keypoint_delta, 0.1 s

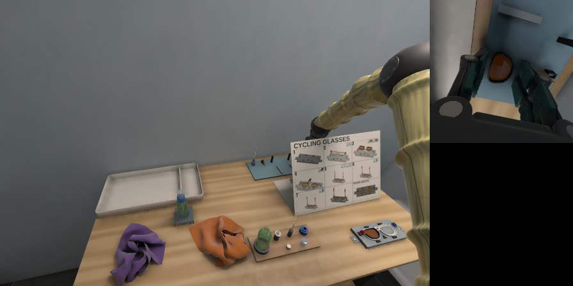R 479 645 708, 1 100 0, -17 0 99, 48. Base. Camera 677, 0 59 81, 100 0 0

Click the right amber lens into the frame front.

R502500500494500519500500482
